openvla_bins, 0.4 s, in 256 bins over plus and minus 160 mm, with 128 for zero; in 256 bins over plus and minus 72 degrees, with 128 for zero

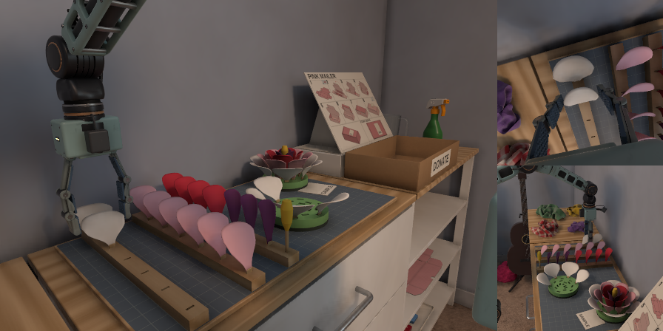R -276 93 602, 3 97 26, 70 -20 68, 79. Base. Camera 1108, -3 -97 -25

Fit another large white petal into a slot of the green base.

128 126 127 128 128 128 129 128 128 128
